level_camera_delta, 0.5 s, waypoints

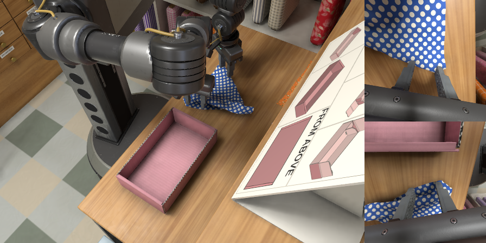R -23 853 649, 0 100 0, -93 0 36, 40. L 82 855 786, 0 100 0, -46 0 89, 40. Base. Camera 887, -6 83 56, 100 8 0

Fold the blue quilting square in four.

R504522502500500500500 L497523498500501500500 B500500500
